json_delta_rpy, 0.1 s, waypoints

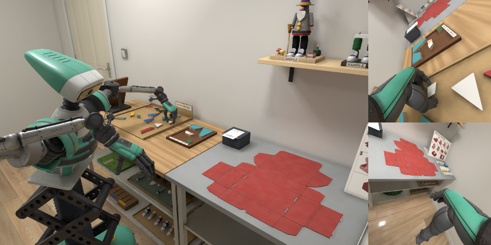R 404 -290 226, 0 0 -100, 100 0 0, 96, tips 15 -12 123, 21 106 124, 4 106 125, -13 107 122, -28 104 102. L 427 625 26, -1 1 -100, -83 55 1, 23, tips 15 -20 124, 15 -73 125, 6 -44 74, -10 -40 66, -21 -39 60. Base. Camera 624 -1036 725, -6 92 -39, 100 5 -3

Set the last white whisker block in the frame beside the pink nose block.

{"right": {"position": {"x": -0.1, "y": -0.1, "z": -0.2}}, "left": {"position": {"x": 0.1, "y": 0.0, "z": 0.0}, "rotation": {"roll": -0.1, "pitch": -0.1, "yaw": -0.5}, "grip": 0.07, "thumb": {"thumb_x": 0.0, "thumb_y": -11.8, "thumb_z": 0.0}, "index": {"index_x": 0.0, "index_y": 11.4, "index_z": 0.0}, "middle": {"middle_x": 0.0, "middle_y": 0.0, "middle_z": 0.1}, "ring": {"ring_x": -0.1, "ring_y": 0.5, "ring_z": -0.7}, "little": {"little_x": -0.2, "little_y": -0.2, "little_z": -0.8}}}
